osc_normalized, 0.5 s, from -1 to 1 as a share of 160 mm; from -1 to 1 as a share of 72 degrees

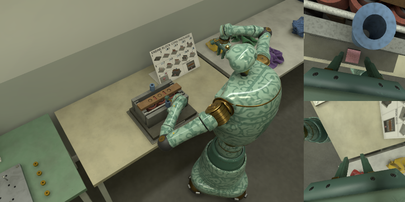R 346 -329 1107, 1 -1 -100, 93 -36 1, 36. L 377 188 909, 27 -7 -96, -26 -96 0, 63. Base. Camera -204 1007 2221, 45 -48 -76, -76 -65 -4

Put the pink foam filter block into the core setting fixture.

[0.000, 0.000, 0.000, 0.000, 0.000, 0.000, 0.35, -0.049, 0.203, 0.638, 0.029, 0.100, -0.001, -0.63, 0.000, 0.000, 0.000]
